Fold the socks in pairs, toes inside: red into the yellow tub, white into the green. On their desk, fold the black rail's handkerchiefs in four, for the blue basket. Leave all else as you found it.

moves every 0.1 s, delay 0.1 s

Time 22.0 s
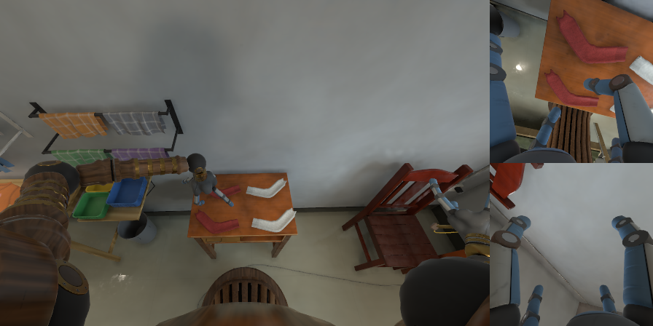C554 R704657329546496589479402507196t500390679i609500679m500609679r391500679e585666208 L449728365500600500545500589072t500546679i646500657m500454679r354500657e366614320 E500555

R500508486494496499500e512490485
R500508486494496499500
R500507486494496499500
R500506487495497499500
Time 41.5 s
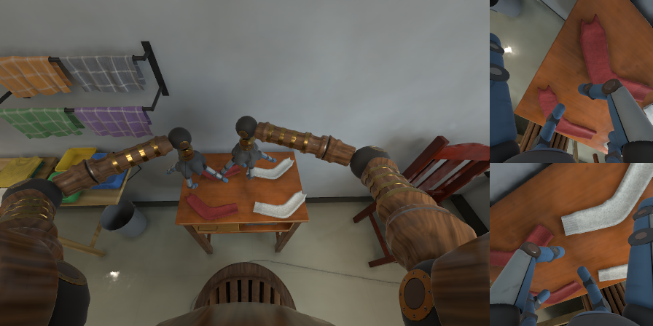C554 R501693379500600500532500405044t500468679i643500660m500531679r366493667e594620336 L441698372502600501515499599044t500532679i646500657m500468679r359500662e358619307 E500554

Rr479510480 Lr489509489e518528494
Rr480513480 Lr490509489e520528495
Rr480511479 Lr490509489e521527495
Rr479511478 Lr489509488e521524497
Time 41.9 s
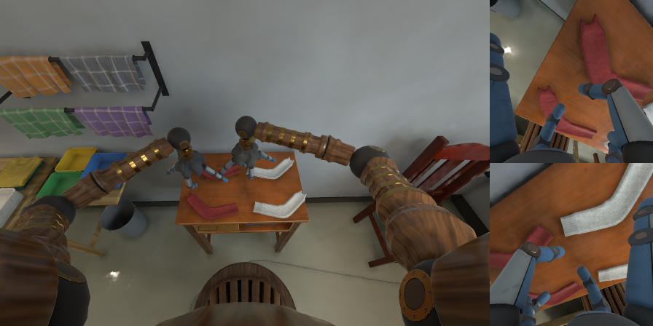C554 R501694380501600500531500405044t500468679i643500660m500531679r361495663e593620337 L441698371502600501516499599044t500532679i646500657m500468679r356500660e363630300 E500555

R495500495r480511478 Lr489508488
Rr481511479 Lr489509487
Rr481509478 Lr489508487
Rr481508478 Lr489508487
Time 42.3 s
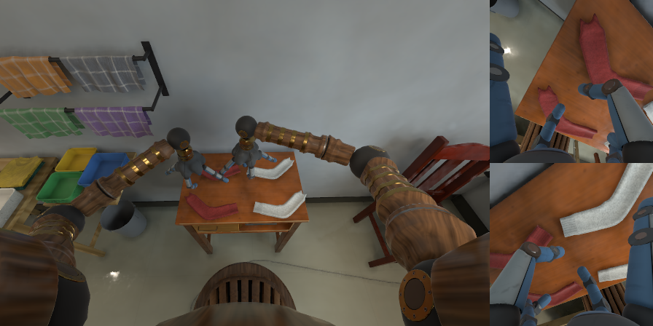C554 R502694380501600500531499405044t500468679i643500660m500531679r357500660e593620337 L441698371503600501517499599044t500532679i646500657m500468679r353500657e366636297 E500554

Lr489508486
Rr481507478 Lr489508485
R498500495 Lr488508484
R506501497500494501500r481506477 Lr488508484
R512501499500493502500r485507482 Lr489508485
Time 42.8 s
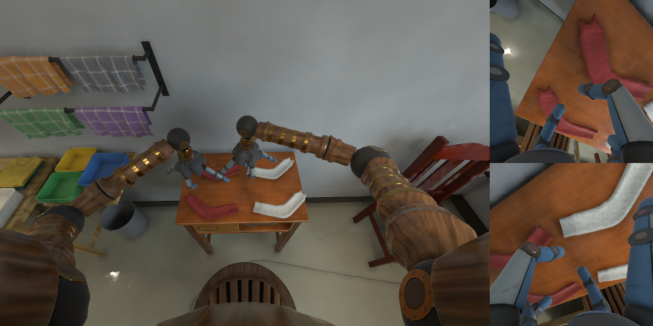C554 R503694380501600500531499405044t500468679i643500660m500531679r353501657e594620336 L441698371502600501517498599044t500532679i646500657m500468679r347500651e366636297 E500554

R517501500r485506481 Lr492508488
R520501501500492501500r488506484 Lr494506491
R522501502r491506487 Lr496505492
R522501502500491502500r494507491 Lr496504493
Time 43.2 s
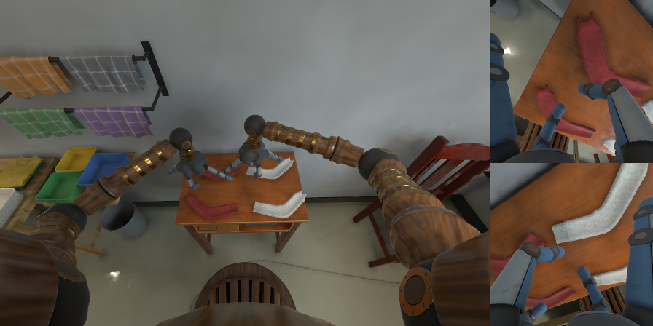C554 R510694382501600500532499405044t500468679i643500660m500531679r343499646e599620334 L443698371502600501517498599044t500532679i646500657m500468679r341503644e367636298 E500555

R522500502r496508493 Lr499504496
R516500500500491503500r498508495 Lr497503495
Rr499508496 Lr500503498
R501501497r501507498 Lr499502497
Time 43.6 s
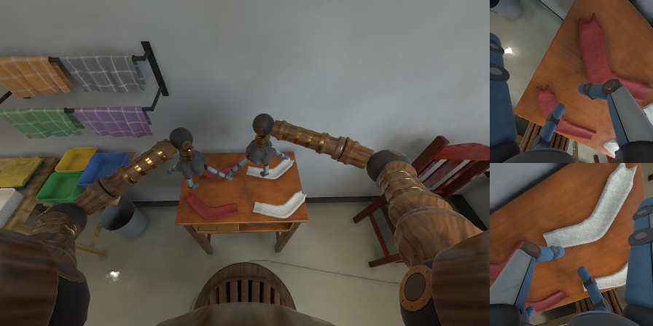C554 R517694383501600500534500406044t500468679i643500660m500531679r343503646e605619332 L442699372500600501515499599044t500532679i646500657m500468679r343504645e367636298 E500554

Rr502505500 Lr499501497
Rr506496506 L499501500499497500500r504496505
Rr506493507 L499501500r506494507
Rr504492505 Lr506495506
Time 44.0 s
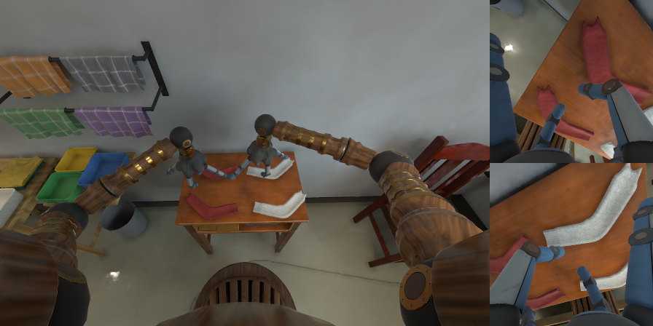C554 R517694383499600500539500408044t500468679i643500660m500531679r351506655e606619331 L441698372500600500511500599044t500532679i646500657m500468679r348504651e367636299 E500554

R500501500 Lr505497505
hold
Rr500499500
Lr501500501
R499500500
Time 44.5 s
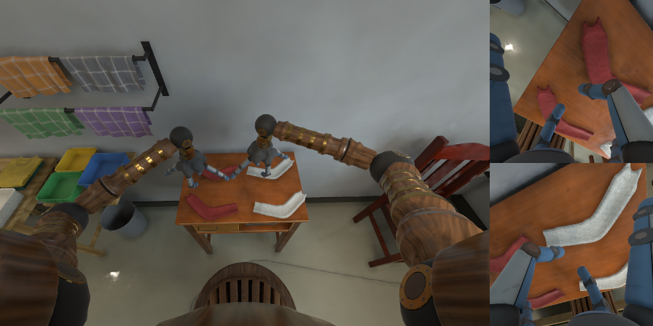C554 R518694383499600500540500408044t500468679i643500660m500531679r354500657e607619331 L441698372500600500511500599044t500532679i646500657m500468679r353500657e367636299 E500554

L499501503
R498502502 L497502511
R498503504 L496503520
R497503505 L496504525500499500500e509497516
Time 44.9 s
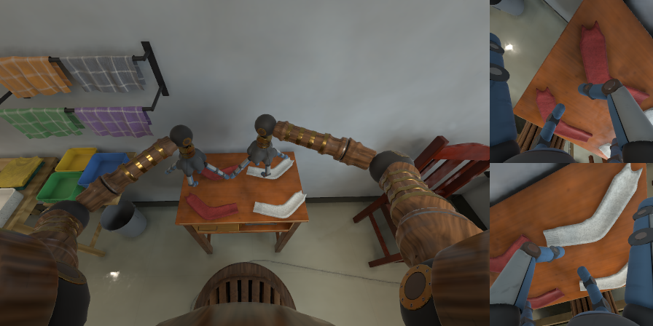C554 R517695383499600500540500408044t500468679i643500660m500531679r354500657e606619331 L441699375500600500511500599044t500532679i646500657m500468679r354500657e368636300 E500555

R496503505 L495504526e510497516
R495504505 L495504526
R494504506 L495504525501499500500
R492505506 L496504524
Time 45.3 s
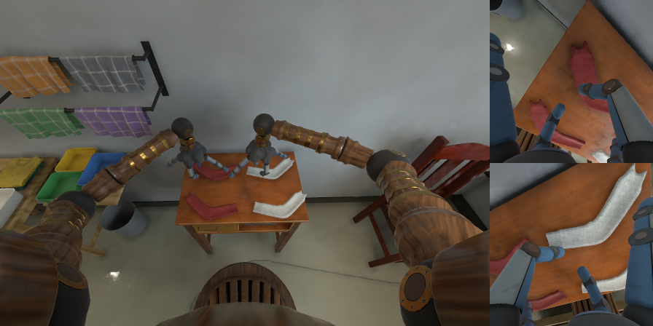C554 R516696385499600500540500408044t500468679i643500660m500531679r354500657e604619332 L439700387500600499510501600044t500532679i646500657m500468679r354500657e371634307 E500554

R490505505500499499500 L496505521
R490506506 L497505517501499500500
R489506506 L497505514
R486506506 L498505511
